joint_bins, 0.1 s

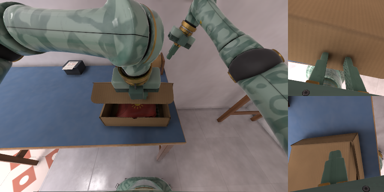R joints 100 12 -53 38 125 -126 71, 669 -133 1048, 1 39 -92, -1 -92 -40, 0. L joints 117 17 -84 121 132 -118 144, 396 18 1044, 30 0 -95, 0 -100 0, 30. Torso joints 259. Base. Head 0 49. Camera 177 0 1291, 66 0 -75, 0 -100 0

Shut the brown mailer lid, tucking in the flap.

126 125 128 130 124 133 128 1 128 127 127 130 126 128 130 69 128 128 128 128 128 128
